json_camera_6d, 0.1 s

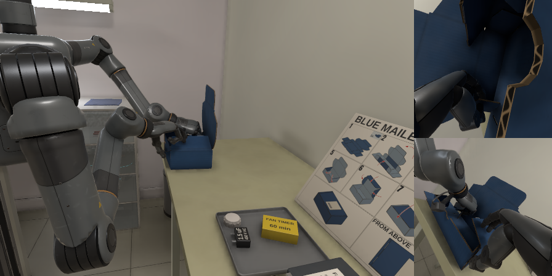R -122 28 891, 30 74 60, 67 -62 42, 72, tips 16 3 124, 28 91 125, 6 91 125, -13 40 66. L -41 15 1097, 39 58 71, -91 13 39, 0, tips 10 -36 107, 24 -47 108, 6 -45 64, -14 -43 57. Base. Camera 407, 4 -95 -32
{"right": {"position": [-0.122, 0.028, 0.891], "rotation": [-0.682, -0.275, 0.678, 0.666, -0.616, 0.420], "gripper": 0.072, "thumb": [0.016, 0.003, 0.124], "index": [0.028, 0.091, 0.125], "middle": [0.006, 0.091, 0.125], "ring": [-0.013, 0.040, 0.066]}, "left": {"position": [-0.041, 0.015, 1.097], "rotation": [-0.135, 0.803, -0.580, -0.912, 0.129, 0.391], "gripper": 0.000, "thumb": [0.010, -0.036, 0.107], "index": [0.024, -0.047, 0.108], "middle": [0.006, -0.045, 0.064], "ring": [-0.014, -0.043, 0.057]}, "base": [0.000, 0.000, 0.000]}

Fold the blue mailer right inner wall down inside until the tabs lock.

{"right": {"position": [-0.121, 0.032, 0.894], "rotation": [-0.673, -0.268, 0.690, 0.675, -0.605, 0.423], "gripper": 0.071, "thumb": [0.017, 0.003, 0.124], "index": [0.028, 0.088, 0.125], "middle": [0.006, 0.091, 0.125], "ring": [-0.013, 0.040, 0.067]}, "left": {"position": [-0.041, 0.021, 1.099], "rotation": [-0.142, 0.800, -0.583, -0.913, 0.121, 0.390], "gripper": 0.000, "thumb": [0.021, -0.056, 0.095], "index": [0.023, -0.030, 0.092], "middle": [0.006, -0.045, 0.064], "ring": [-0.013, -0.043, 0.057]}, "base": [0.000, 0.000, 0.000]}
